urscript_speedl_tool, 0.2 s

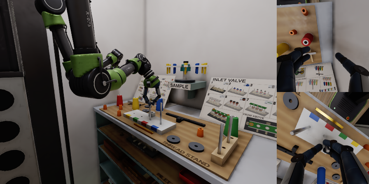R 73 189 697, 1 100 -1, -98 1 21, 0, tips 0 -9 145, 12 8 146, -12 7 146. L -201 108 1115, 0 99 13, -49 -11 86, 66, tips 0 42 146, 12 -41 147, -12 -41 147. Base. Camera 327, 0 18 98, 100 1 0

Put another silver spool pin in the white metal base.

speedl(in_tool([-0.001, 0.010, -0.002, 0.00, 0.00, 0.00]), a=5) # right
rq_move(215) # right
set_thumb([0.000, -0.012, 0.001]) # right
set_index([0.000, 0.023, -0.001]) # right
set_middle([0.000, 0.025, -0.001]) # right
speedl(in_tool([0.000, 0.000, 0.000, 0.00, 0.00, 0.00]), a=5) # left
rq_move(120) # left
set_thumb([0.000, 0.000, 0.000]) # left
set_index([0.000, 0.000, 0.000]) # left
set_middle([0.000, 0.000, 0.000]) # left
set_base([0.000, 0.000, 0.00])
